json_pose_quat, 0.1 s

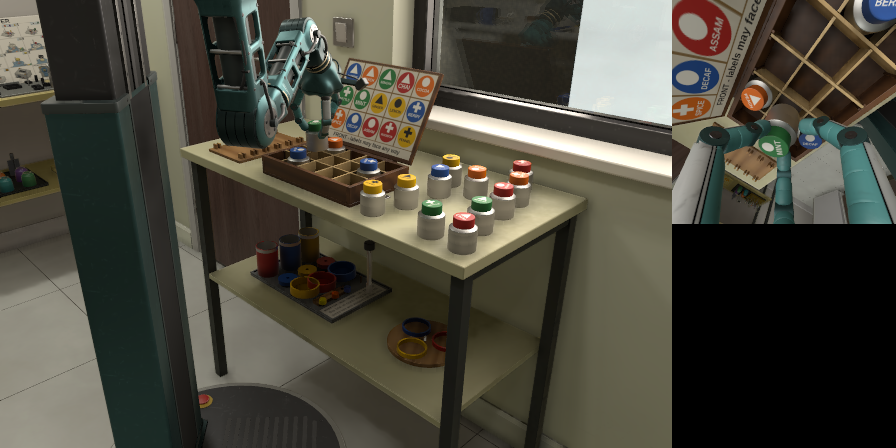R 214 379 112, -7 25 -97, -69 -71 -13, 40, tips 0 -26 152, 25 15 152, -25 15 154. Base. Camera 233 -998 498, 1 91 -42, 100 -2 -1
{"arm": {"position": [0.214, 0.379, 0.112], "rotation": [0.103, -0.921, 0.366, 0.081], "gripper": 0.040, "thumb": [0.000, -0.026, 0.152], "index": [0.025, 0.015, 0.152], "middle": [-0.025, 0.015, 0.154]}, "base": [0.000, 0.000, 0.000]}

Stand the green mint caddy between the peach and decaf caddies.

{"arm": {"position": [0.214, 0.381, 0.106], "rotation": [0.102, -0.921, 0.367, 0.087], "gripper": 0.025, "thumb": [0.000, -0.017, 0.148], "middle": [-0.012, 0.007, 0.149]}}
